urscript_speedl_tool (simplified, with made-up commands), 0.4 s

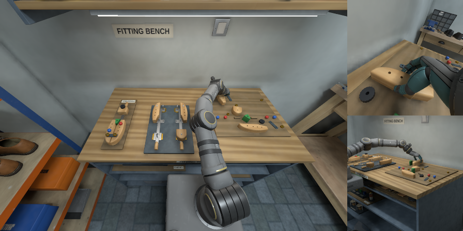R 346 565 688, -2 87 50, 100 0 4, 38, tips 13 13 105, 18 63 105, 3 64 105. Base. Head 0 49. Camera 622, 0 76 65, 100 0 0

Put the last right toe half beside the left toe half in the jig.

speedl(in_tool([0.003, -0.169, -0.117, -0.01, 0.00, 0.02]), a=5)
rq_move(180)
set_thumb([0.000, 0.000, 0.000])
set_index([0.000, 0.000, 0.000])
set_middle([0.000, 0.000, 0.000])
set_base([0.000, 0.000, 0.000])
set_head([0.00, 0.00])
